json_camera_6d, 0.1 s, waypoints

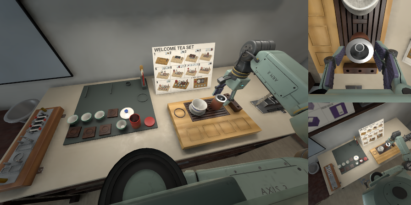R 362 -26 552, 0 64 77, -20 -75 63, 68. Base. Head -11 50. Camera 529, 0 -64 -77
{"arm": {"position": [0.362, -0.026, 0.552], "rotation": [-0.979, 0.158, -0.128, -0.203, -0.749, 0.631], "gripper": 0.068}, "base": [0.000, 0.000, 0.000], "head": [-0.191, 0.874]}

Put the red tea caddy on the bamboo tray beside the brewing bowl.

{"arm": {"position": [0.356, -0.040, 0.534], "rotation": [-0.979, 0.158, -0.128, -0.203, -0.749, 0.630], "gripper": 0.068}, "base": [0.000, 0.000, -0.001], "head": [-0.192, 0.869]}
